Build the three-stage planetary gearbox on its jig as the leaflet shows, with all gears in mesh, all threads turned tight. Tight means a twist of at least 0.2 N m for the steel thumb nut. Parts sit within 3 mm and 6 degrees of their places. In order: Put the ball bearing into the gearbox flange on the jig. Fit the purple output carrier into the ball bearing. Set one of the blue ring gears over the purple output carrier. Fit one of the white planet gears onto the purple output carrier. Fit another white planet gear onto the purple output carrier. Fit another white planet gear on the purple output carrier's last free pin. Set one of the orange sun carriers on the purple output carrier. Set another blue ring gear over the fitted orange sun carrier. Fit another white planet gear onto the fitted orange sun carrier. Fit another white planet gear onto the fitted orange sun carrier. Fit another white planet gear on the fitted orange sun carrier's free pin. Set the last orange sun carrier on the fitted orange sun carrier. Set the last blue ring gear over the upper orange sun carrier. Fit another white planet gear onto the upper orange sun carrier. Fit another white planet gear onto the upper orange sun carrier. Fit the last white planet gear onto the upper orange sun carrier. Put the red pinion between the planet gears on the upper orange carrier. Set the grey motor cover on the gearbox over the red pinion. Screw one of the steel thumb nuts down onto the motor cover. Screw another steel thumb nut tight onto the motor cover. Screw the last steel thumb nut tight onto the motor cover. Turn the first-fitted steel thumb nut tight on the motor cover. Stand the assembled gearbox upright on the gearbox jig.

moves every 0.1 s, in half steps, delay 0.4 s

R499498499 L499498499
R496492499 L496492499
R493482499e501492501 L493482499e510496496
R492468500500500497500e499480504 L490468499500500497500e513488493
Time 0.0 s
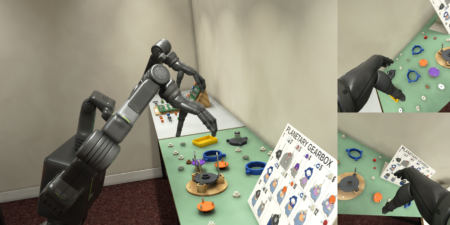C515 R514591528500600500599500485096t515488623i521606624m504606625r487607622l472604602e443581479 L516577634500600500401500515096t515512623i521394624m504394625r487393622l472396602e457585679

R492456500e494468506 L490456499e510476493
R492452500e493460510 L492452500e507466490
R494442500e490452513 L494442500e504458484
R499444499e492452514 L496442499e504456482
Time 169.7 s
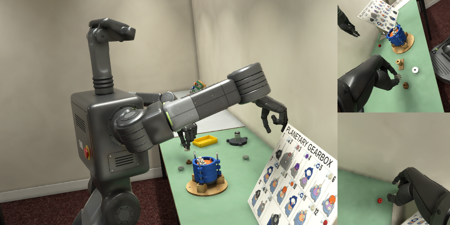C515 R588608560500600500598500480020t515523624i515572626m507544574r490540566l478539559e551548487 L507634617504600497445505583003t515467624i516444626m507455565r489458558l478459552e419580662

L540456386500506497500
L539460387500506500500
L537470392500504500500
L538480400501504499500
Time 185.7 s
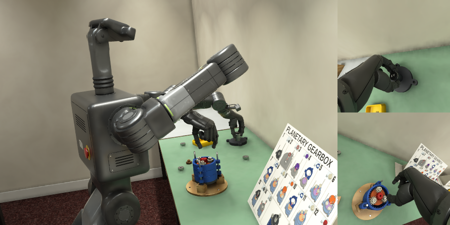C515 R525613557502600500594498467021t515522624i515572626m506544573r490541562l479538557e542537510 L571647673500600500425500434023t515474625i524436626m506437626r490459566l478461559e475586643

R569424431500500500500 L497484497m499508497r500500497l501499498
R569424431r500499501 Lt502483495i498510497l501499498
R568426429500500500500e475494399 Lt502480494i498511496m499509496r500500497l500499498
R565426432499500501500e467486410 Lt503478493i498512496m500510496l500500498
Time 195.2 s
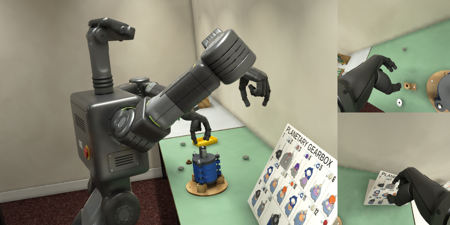C515 R563570520500600500594500467022t515522624i515572626m506544574r490540566l478539559e533524450 L521624603500600499423499436044t515482625i524424626m507424625r490459565l479461560e459571654

hold
hold
hold
hold
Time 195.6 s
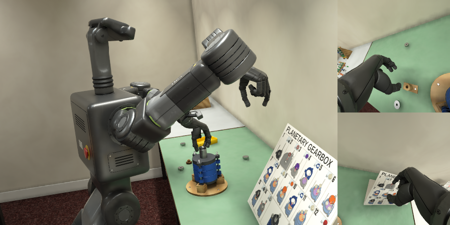C515 R563570520500600500594500467022t515522624i515572626m506544574r490540566l478539559e533524450 L521633606500600499428499431044t515482625i524424626m507424625r490460566l479461560e459576654

L500498500
hold
L499498499
L499498499
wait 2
B497498500
B487494500
B472488500
B460483500
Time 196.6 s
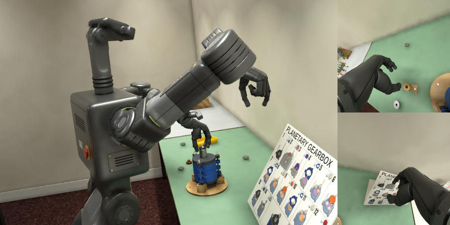C515 R563570520500600500594500467022t515522624i515572626m506544574r490540566l478539559e533524450 L521633606500600499428500431044t515482625i524424626m507424625r490460566l479461560e459576654

B452479501
B449477501
B450478501
B458482500
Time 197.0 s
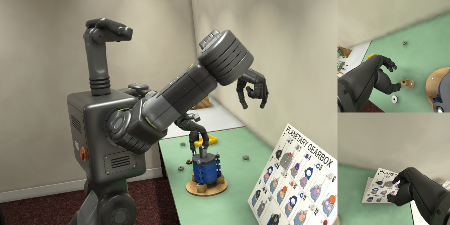C515 R560571517499600499594500467022t515522624i515572626m506544574r490540566l478539559e529524445 L518634602500600499428499431044t515482625i524424626m507424625r490460566l479461560e455576649

B469486500
B483492500
hold
hold
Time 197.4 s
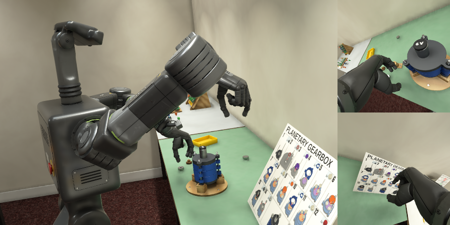C515 R541570495500600500595500467022t515522624i515572626m506544574r490540566l478539559e514524427 L500632580500600500428500431044t515482625i524424626m507424625r490460566l479461560e440576631

hold
hold
hold
hold
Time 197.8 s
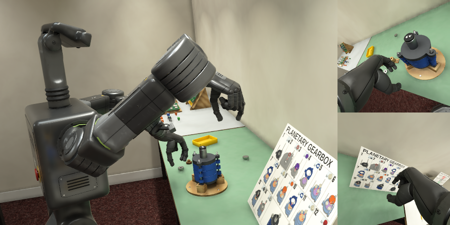C515 R537570490500600500595500467022t515522624i515572626m506544574r490540566l478539559e508524420 L495633575500600500428500431044t515482625i524424626m507424625r490460566l479461560e433576624

hold
hold
hold
L500500520500498500500t500499500i499501500m500501500
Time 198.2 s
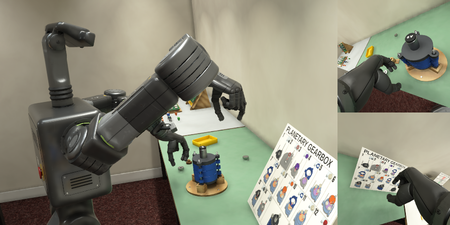C515 R538570490500600500595500467022t515522624i515572626m506544574r490540566l478539559e508524420 L496633576500600499428500431044t515482625i524424626m507424625r490460566l479461560e434576624

L499500541
L501502571500494500500
L502504593500492500500
L504504614500488500500e431490523
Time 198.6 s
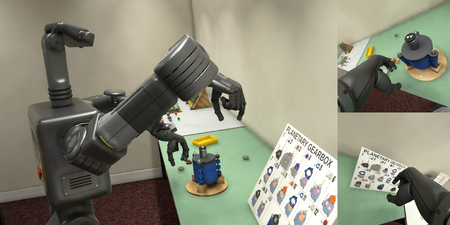C515 R538570490500600500595500467022t515522624i515572626m506544574r490540566l478539559e508524420 L496633576500600499428500431043t515482625i524424626m507424625r490460566l479461560e434576624

L504504626500486500500e431492520
L504504631501484499500e438492515
L505506630501482499500e451496511
L506504633501480499500e463496506
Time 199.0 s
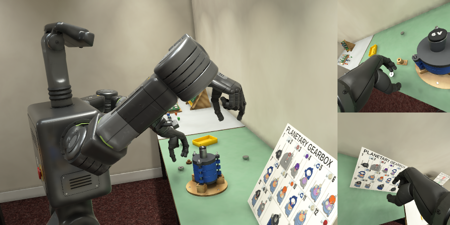C515 R538570490500600500595500467022t515522624i515572626m506544574r490540566l478539559e508524420 L497634591500600499431499428042t515482625i523425626m506425625r490460566l479461560e425576628

L507504631500480500500e477500503
L505506630501480499500e487500502
L507506631501480499500
L505504630501480499500
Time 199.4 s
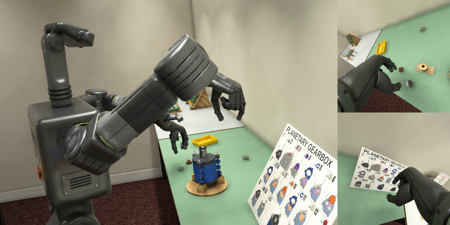C515 R537570490500600500595500467022t515522624i515572626m506544574r490540566l478539559e508524420 L498635618500600499440499420042t515482625i523425626m506425625r490460566l479461560e413574631

L505504630501482499500
L505508630503482500500
L505512627503484500500e542506493
L507518620501486499500
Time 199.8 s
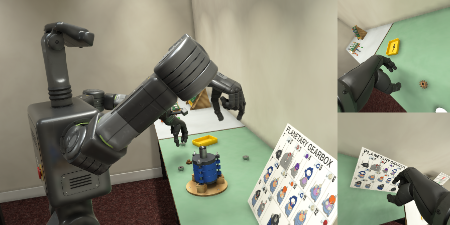C515 R537570491500600500595500467022t515522624i515572626m506544574r490540566l478539559e508524420 L500637641500600499450499413042t515482625i523425626m506425625r490460566l479461560e409574631

L506524609501488499500
L504536579503492500500
L502540547503494500500
L502530518
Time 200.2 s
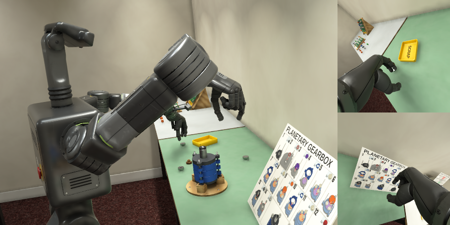C515 R537570491500600500595500467022t515522624i515572626m506544574r490540566l478539559e508524420 L501639668500600499461499408042t515482625i523425626m506425625r490460566l479461560e414576631

L500516503
L501504496
hold
hold
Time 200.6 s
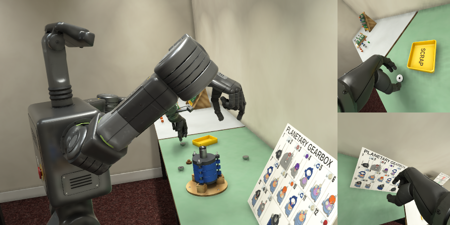C515 R538570491500600500595500467022t515522624i515572626m506544574r490540566l478539559e508524420 L502647686500600499468499405042t515482625i523425626m506425625r490460566l479461560e424580627

hold
hold
hold
hold
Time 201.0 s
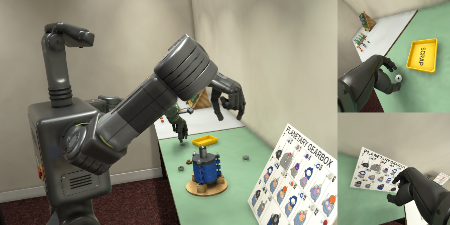C515 R537570491500600500595500467022t515522624i515572626m506544574r490540566l478539559e508524420 L502648687500600500468500405042t515482625i523425626m506425625r490460566l479461560e425582627

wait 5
L497510497t500495500i500507500m500505500
L494522497
L494526497t500495500i500507500m500505500
L497518497500500500500t500495500i500507500m500505500
L500510497t500495500i500507500m500505500
L499504499t500495500i500507500m500505500
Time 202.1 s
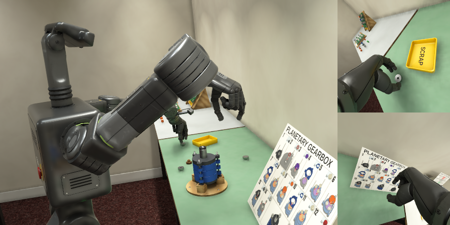C515 R537570491500600500595500467022t515522624i515572626m506544574r490540566l478539559e508524420 L502650686500600500468500405037t515480625i523428626m506427625r490460566l479461560e426582627

Lt500495500i500507500m500505500
Lt499500500i500502499m500505500
L499498499m500506500
Lt500495499i500506499m500501500
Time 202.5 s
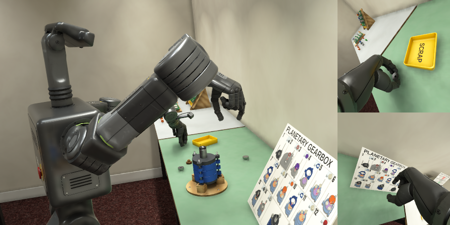C515 R537570491500600500595500467022t515522624i515572626m506544574r490540566l478539559e508524420 L502654686500600500468500405024t515474625i523437626m506434625r490460566l479461560e426584626

Lt501489498i499507499m500501499r500500499l500500499
Lt501487497i499507498m500502498r500500497l501500497
Lt502487497i499507498m500504498
Lr500500497
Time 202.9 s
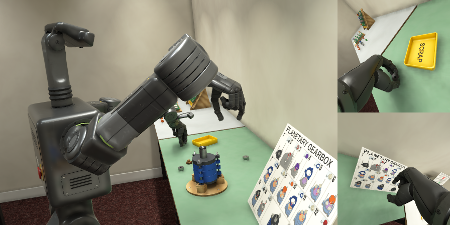C515 R537570491500600500595500467022t515522624i515572626m506544574r490540566l478539559e508524420 L501654686500600500468500405022t515475625i524439626m506438626r490460566l479461560e426585626

L499494499r500500497l501500497
L499488499
L499482499m499505498r500500497
L500478497t503488497r500500497l500500498
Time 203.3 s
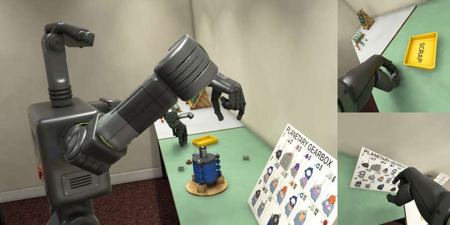C515 R537570491500600500595500467022t515522624i515572626m506544574r490540566l478539559e508524420 L501654686500600500468500405019t514472625i525440626m507437625r490460563l479461557e426585626

L500484497
hold
Li498508497r499499498l500499498
Li498509497
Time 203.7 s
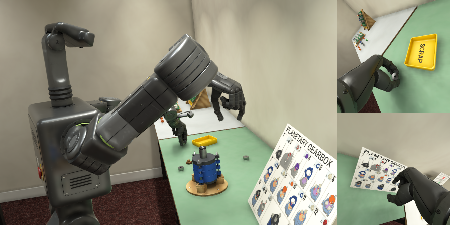C515 R538570491500600500595500467022t515522624i515572626m506544574r490540566l478539559e508524420 L501652686500600500468500405019t514472625i525440626m506437625r491460560l480461555e426584626

hold
L500488494r500498499l500499499
L501474487t502487497
L506460467e486474509
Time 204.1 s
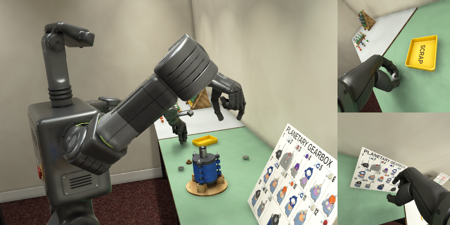C515 R537570491500600500595500467022t515522624i515572626m506544574r490540566l478539559e508524420 L502651686500600500468500405018t515472625i525440626m506438625r490460557l479460552e425583627

L514458439r500499500l500499500
L521458412500498500500
L528460393t502486496i497510497m500505498
L530458385499498499500
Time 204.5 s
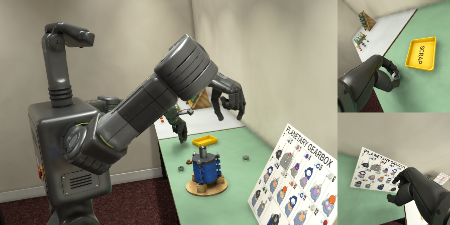C515 R538570491500600500595500467022t515522624i515572626m506544574r490540566l478539559e508524420 L502648685500600500468500405018t515472625i525440626m506438625r490458556l478459551e425582627

L531460378499498499500e513480498
L531462378499498499500e525480494
L532462381499498499500e531482491
L532462381499496499500e541486486
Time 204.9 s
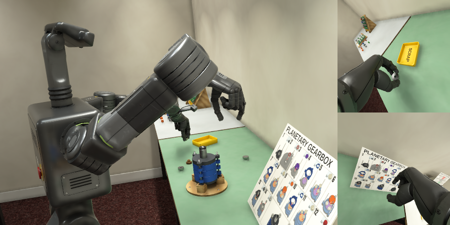C515 R537570491500600500594500467022t515522624i515572626m506544574r490540566l478539559e508524420 L506640667501600500469500405018t515472625i524440626m506438625r490457556l478458551e421577629

L531464378e551488482
L533462379500498500500e555488478
L532462381499498499500e559488473
L529462381499496499500e560488469
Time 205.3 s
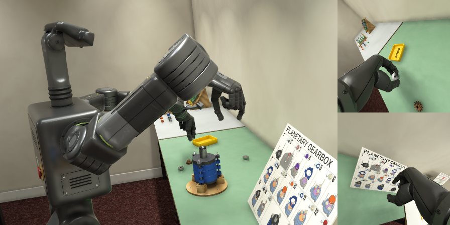C515 R538570491500600500594500467022t515522624i515572626m506544574r490540566l478539559e508524420 L513633643502600500471501404018t515472625i524440626m506438625r490457556l478458551e425574628

L529462381e563486463
L530462382500498500500e571486455
L530464382500498500500e571486449
L532466381499496499500e572488442
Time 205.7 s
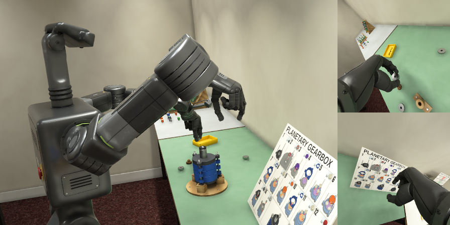C515 R538570490500600500595500467022t515522624i515572626m506544574r490540566l478539559e508524420 L519627622503600500472501404018t515472625i524440626m506438625r490457556l478458551e435571623

L531466378e572476433
L527474382e568466429
L527480388e562454424
L522498408499498499500e551472432
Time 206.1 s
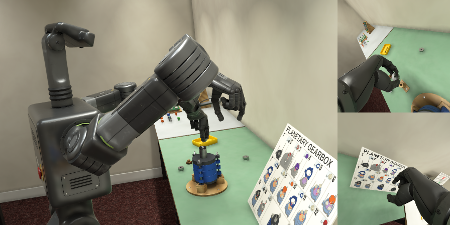C515 R538570490500600500595500467022t515522624i515572626m506544574r490540566l478539559e508524420 L525619595504600500475501403018t515472625i524440626m506438625r490457556l478458551e449569615

L516516435e536498451
L506526465e521516473
L501518487e510512487
L499508499e503502494
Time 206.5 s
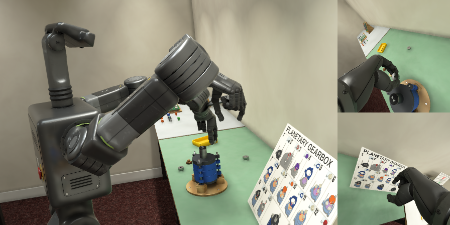C515 R538570490500600500595500467022t515522624i515572626m506544574r490540566l478539559e508524420 L532615571504600500476501403018t515472625i524440626m506438625r490457556l478458551e462562601

Le501502499
hold
hold
L499494501501500499500
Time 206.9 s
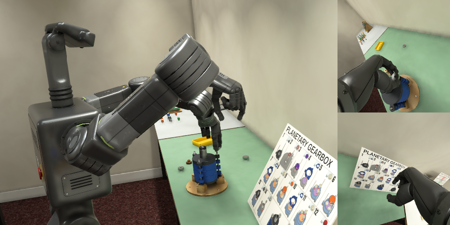C515 R538570490500600500595500467022t515522624i515572626m506544574r490540566l478539559e508524420 L533619564504600499477500403018t515472625i524440626m506438625r490457556l478458551e467563594

hold
hold
hold
hold
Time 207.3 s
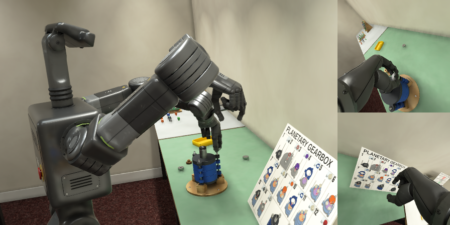C515 R538570490500600500595500467022t515522624i515572626m506544574r490540566l478539559e508524420 L533619564505600499477500403018t515472625i524440626m506438625r490457556l478458551e467563593

hold
hold
L496498502
L494498503
hold
L497498503
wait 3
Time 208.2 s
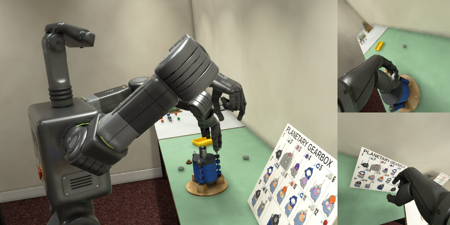C515 R538570490500600500595500467022t515522624i515572626m506544574r490540566l478539559e508524420 L533619565505600500477501403018t515472625i524440626m506438625r490457556l478458551e467563594

L496498502501500499500
L496500502503500497500
L496502502
L496504502
L496506502
L497508500
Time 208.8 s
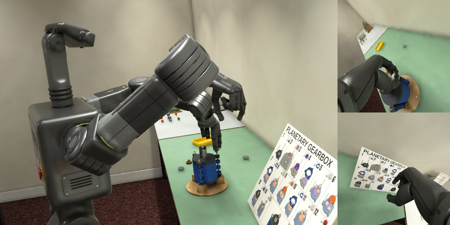C515 R538570490500600500595500467022t515522624i515572626m506544574r490540566l478539559e508524420 L533619565505600500477502403018t515472625i524440626m506438625r490457556l478458551e467563594

L497508500
L499506501
L497506503
L497504503
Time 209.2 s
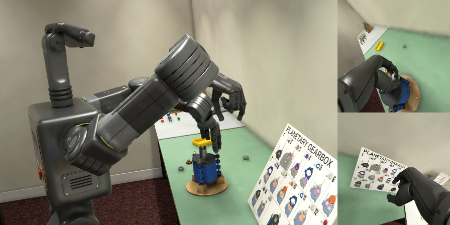C515 R538570490500600500595500467022t515522624i515572626m506544574r490540566l478539559e508524420 L533621565506600501477502403018t515472625i524440626m506438625r490457556l478458551e467564594

L496502502
hold
hold
L499498501499516507500
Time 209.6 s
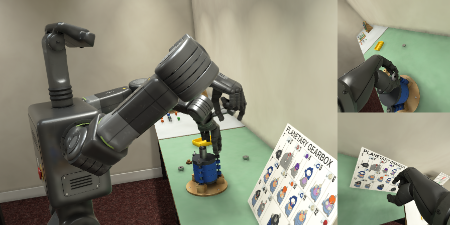C515 R538570490500600500594500467022t515522624i515572626m506544574r490540566l478539559e508524420 L533622565506600501477502403018t515473625i524440626m506438625r490457556l478458551e467565594

L499498501499534513500
L497498503499554510500
L496498502502572504500t500486497m500504499e466484545
L496498502500590500500
L496500502500604500500
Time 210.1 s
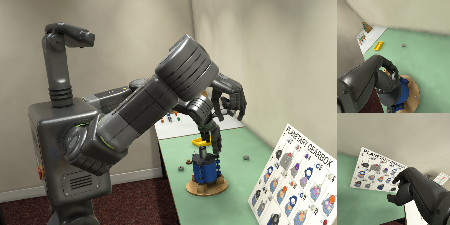C515 R538570490500600500594500467022t515522624i515572626m506544574r490540566l478539559e508524420 L533623565504600501473502404018t516473625i524440626m506439625r490457556l478458551e467565594

L496500502500610500500e435504568
L496500502500610500500
L496498502499604499500e443502548
L496498502499596499500e458494532
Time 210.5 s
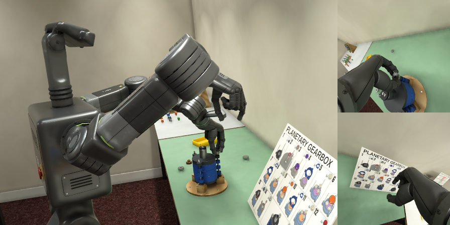C515 R538570490500600500595500467022t515522624i515572626m506544574r490540566l478539559e508524420 L533623565500600500439500421019t516473625i524440626m506439625r490457556l478458551e461563603

L494498503499588499500t498486496i498511496
L496500504499584499500
L497500503499582499500
L497498503500582500500
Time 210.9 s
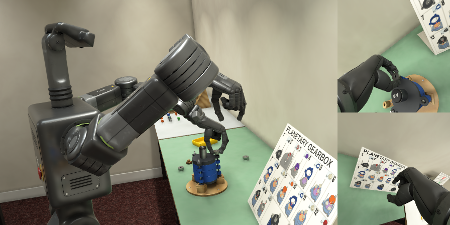C515 R538570490500600500595500467022t515522624i515572626m506544574r490540566l478539559e508524420 L533623565499600501401499483018t516472625i524440627m506439625r490457556l478458551e449563614

L497498503500584500500e521570484
L497498503500588500500e535582470
L497500503499596501500
L497500503499604501500t501487497m500505498
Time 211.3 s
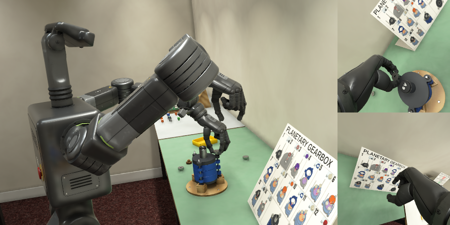C515 R538570490500600500595500467022t515522624i515572626m506544574r490540566l478539559e508524419 L533623565500600500413500549018t515472625i524440626m506438626r490457556l478458551e446566617

L497498500500600500500
L496498499499584499500
L497498500500550500500
L497498503500520500500
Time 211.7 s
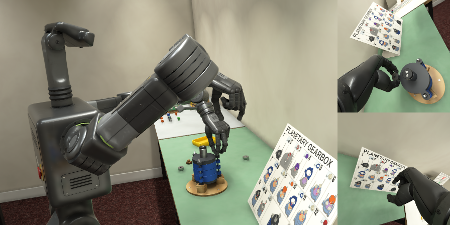C515 R538570490500600500594500467022t515522624i515572626m506544574r490540566l478539559e508524420 L533623565500600501456499590018t514472625i524440626m506438626r490457556l478458551e452579611

L497498503
hold
Lt502487497i498510497
L499498501501490501500t501494499i499505499m500502499
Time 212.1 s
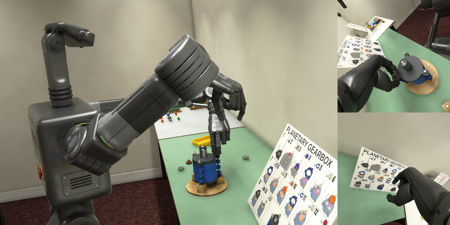C515 R538570490500600500595500467022t515522624i515572626m506544574r490540566l478539559e508524420 L533623565500600500510500599018t514472625i524440626m506438625r490457556l478458551e463579599

L499498501500474500500t500501500i500499500m500499500
L497498503500446500500e457504550
L499500504500412500500t500502500i500499500m500499500
L499498504500396500500t500502500i499499500m500498500
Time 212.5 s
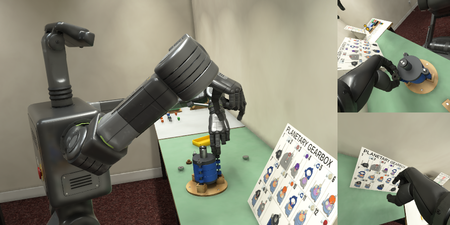C515 R538570490500600500595500467022t515522624i515572626m506544574r490540566l478539559e508524420 L533623565500600500512500599018t514472625i524440626m506438625r490457556l478458551e464579598

L497498503499396499500t500504500i499498500m500497500e438484559
L497496500499402499500t500502499i499493498m500496499r500501504l500500502
L497496500499406499500t501500500l501502505
L499498499499412499500i499496498m500499500r500503504l500501503
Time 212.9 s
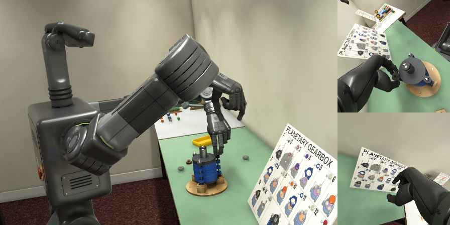C515 R538570490500600500595500467022t515522624i515572626m506544574r490540566l478539559e508524420 L533623565500600501487499599022t514473625i525438627m506436626r490457556l478458551e457579607

L497498497499412499500t501498500i500500499r500501505l501502505e496484504
L497498497500410500500i500502500m500501500r500501505
L499496499500408500500
L500496500500400500500i500501501l500500502
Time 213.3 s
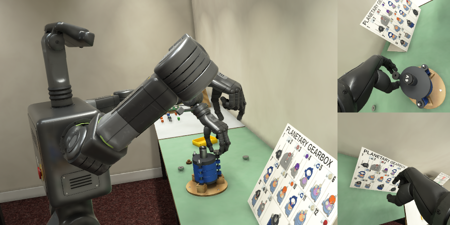C515 R538570490500600500595500467022t515522624i515572626m506544574r490540566l478539559e508524420 L533623565499600501420499560030t514476624i524431625m506432625r490458559l478459553e446575617

L499498499500390500500r500500501
L499498499501384499500l500500501e567496439
L499498499503384500500
L497498500501392501500t501500500
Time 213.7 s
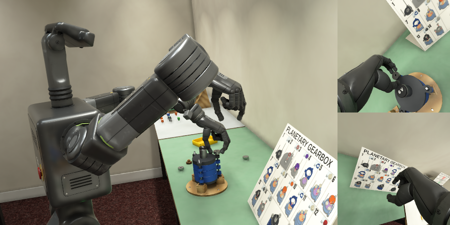C515 R538570490500600500595500467022t515522624i515572626m506544574r490540566l478539559e508524420 L533623565499600500400499503027t515474624i524432625m506432625r490460565l479461558e447572616

L497500500501406501500e557508432
L497500500501440501500
R496496502
hold
